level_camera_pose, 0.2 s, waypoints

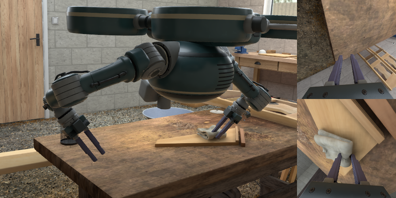R 333 490 1611, -56 82 11, 32 34 -88, 30. L -154 434 1141, 62 79 0, 64 -50 58, 25. Camera 1253, 1 20 98, 100 -4 0
R583622653444582511532534412030 L462608535562579500564450558025

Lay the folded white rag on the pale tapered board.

R585620653
